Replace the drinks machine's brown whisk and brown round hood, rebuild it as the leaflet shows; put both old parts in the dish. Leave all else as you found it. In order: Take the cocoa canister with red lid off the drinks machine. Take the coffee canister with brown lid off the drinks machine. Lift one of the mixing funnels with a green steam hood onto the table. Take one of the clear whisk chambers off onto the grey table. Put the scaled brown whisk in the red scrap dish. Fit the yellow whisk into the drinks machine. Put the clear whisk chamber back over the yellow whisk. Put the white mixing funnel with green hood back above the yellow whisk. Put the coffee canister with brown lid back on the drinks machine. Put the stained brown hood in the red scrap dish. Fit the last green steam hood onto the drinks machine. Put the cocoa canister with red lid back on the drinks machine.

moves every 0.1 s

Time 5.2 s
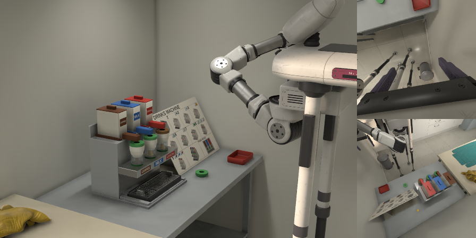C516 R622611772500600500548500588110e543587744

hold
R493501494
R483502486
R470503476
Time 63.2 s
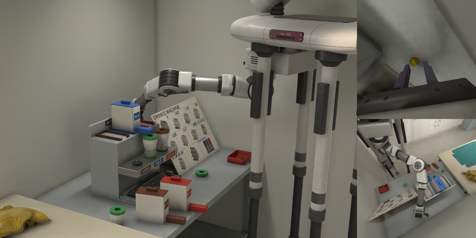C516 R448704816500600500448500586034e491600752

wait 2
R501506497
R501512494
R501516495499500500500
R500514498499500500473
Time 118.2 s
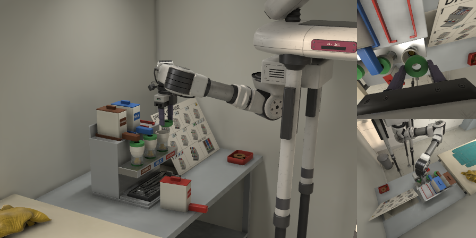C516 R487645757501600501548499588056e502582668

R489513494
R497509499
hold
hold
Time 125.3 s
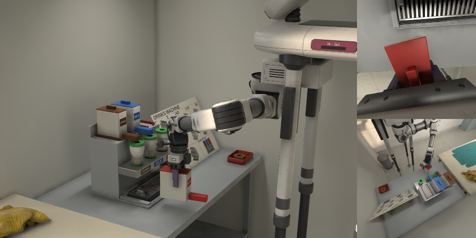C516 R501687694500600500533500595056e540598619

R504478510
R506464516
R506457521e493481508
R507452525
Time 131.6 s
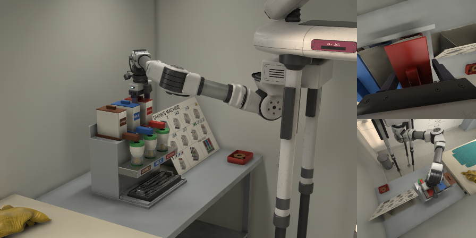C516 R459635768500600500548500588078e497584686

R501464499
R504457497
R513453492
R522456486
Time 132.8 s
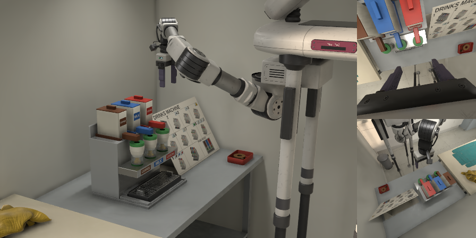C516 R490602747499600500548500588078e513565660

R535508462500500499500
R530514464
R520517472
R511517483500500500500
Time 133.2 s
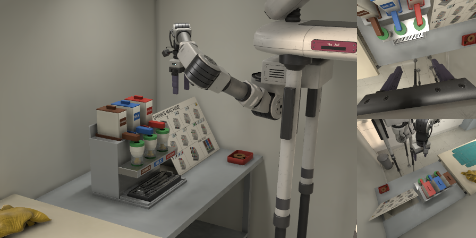C516 R504606731500600500548500588078e521570645

R504512493
hold
hold
hold
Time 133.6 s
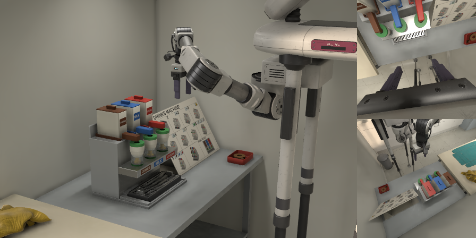C516 R505609729499600500548500588078e521571643

hold
hold
hold
hold
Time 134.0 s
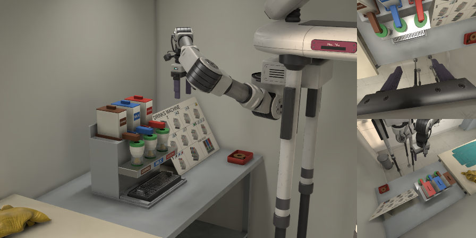C516 R505609729500600500548500588078e521571643

hold
hold
hold
hold
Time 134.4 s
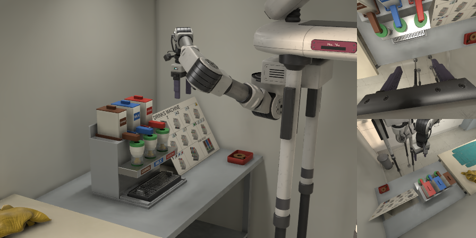C516 R505609729500600500548500588078e521571643

done
